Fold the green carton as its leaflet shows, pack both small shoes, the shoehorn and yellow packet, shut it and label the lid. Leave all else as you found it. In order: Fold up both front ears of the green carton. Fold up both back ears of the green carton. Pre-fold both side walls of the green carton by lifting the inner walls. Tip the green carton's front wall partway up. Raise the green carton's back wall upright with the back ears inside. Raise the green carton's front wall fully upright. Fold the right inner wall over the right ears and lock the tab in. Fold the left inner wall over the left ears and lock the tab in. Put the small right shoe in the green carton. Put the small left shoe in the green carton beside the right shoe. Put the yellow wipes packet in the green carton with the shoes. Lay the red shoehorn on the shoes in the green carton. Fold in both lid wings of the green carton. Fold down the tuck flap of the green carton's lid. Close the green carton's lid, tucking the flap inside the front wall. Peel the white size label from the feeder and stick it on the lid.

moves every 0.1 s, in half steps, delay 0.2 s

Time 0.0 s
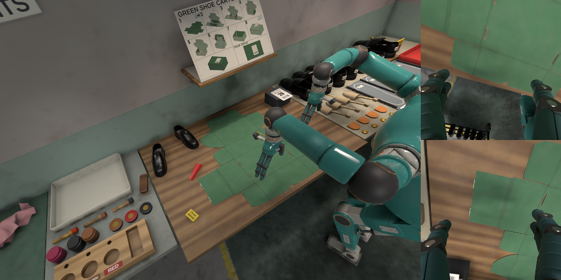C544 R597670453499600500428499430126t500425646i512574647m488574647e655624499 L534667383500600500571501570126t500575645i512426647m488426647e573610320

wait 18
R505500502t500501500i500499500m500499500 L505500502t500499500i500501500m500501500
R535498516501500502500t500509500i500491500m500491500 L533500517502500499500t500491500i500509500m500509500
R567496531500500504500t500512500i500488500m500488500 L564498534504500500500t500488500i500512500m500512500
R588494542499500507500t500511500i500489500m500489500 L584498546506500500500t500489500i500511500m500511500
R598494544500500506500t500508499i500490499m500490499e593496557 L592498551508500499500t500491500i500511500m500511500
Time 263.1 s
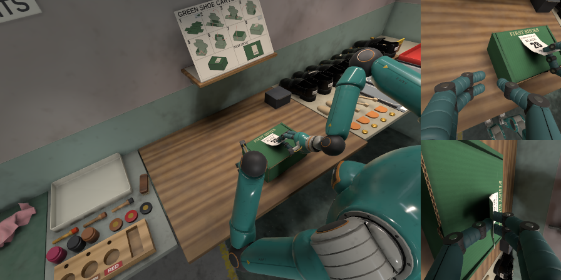C544 R553667413453556568468417546000t500496644i512507646m488507646e616591423 L513658379505579561597481517018t500518645i512483647m488483646e498675305

R491484515473500481500t500498500i500502500m500502500e537452500
R490490513470500480500t500497500i500503500m500503500e532464500
R493498509470500480500t500496500i500504500m500504500e526474500
R497504508471500482500t500484501i500512500m500512500e520482501
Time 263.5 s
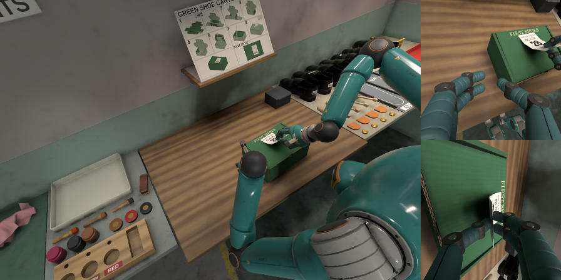C544 R551665415462573556458432560000t500494644i512509646m488509647e622583423 L513658379505579561597481517018t500518645i512483647m488483646e498675305

R498508505471500482500t500477500i500517500m500517500
R497510503470500480500t500474500i500514500
R497508503470500480500t500479499
R499512503470500480500
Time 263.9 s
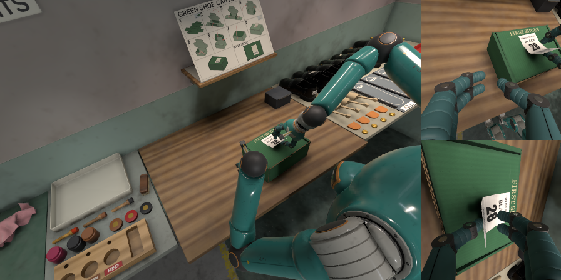C544 R550667416474588539450453573033t500473645i512523647m488523647e625581423 L513658379505579561597481517018t500518645i512483647m488483646e498676306

R500514500470500480500
R500516500473500481500t500498500
R500516500473500481500t500501500
R499516503470500480500t500503501
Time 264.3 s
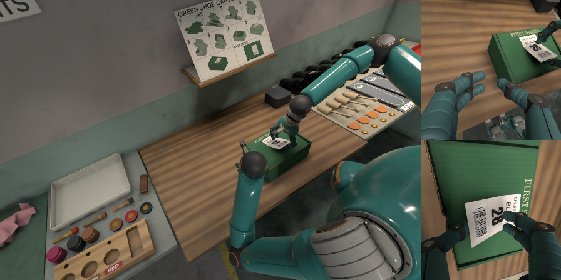C544 R550670416488597519445478580048t500462644i512527647m488527647e624584424 L513658379504579561597481518018t500518645i512483647m488483646e498676306

R499518503470500480500t500505501e478530500
R500518500473500483500t500507501
R500512500485500489500t500507501
Rt500504499i500495499m500495499
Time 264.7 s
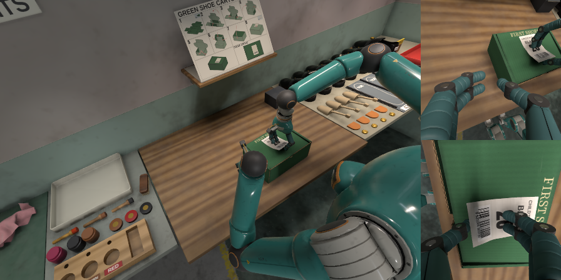C544 R550673416501600498444503583043t500466645i512527647m488527647e620590424 L513658379504579561597481518018t500518645i512483647m488483646e498675305

R502506499499500498500t500510498i500490498m500489498
Rt500513496i500487497m500487497
R500504500t500510498i500492498m500491498
R499504503t500499500i500503501m500504501
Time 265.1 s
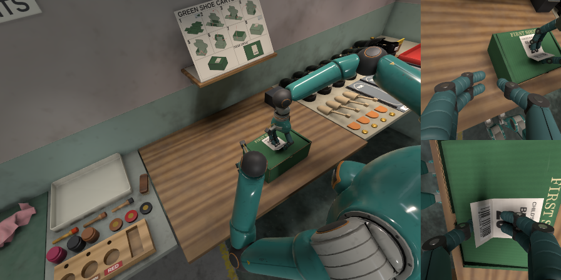C544 R551674416504600495444507582028t500474644i512519645m488519645e619592424 L513658379505579561597481518018t500518645i512483647m488483646e498675305

R500506500t500483503i500521503m500521503
R504506494497500499500t500474503i500530503m500530503
R510504487t500474501i500532502m500531502
R515504483496500495500t500476500i500532501m500532501
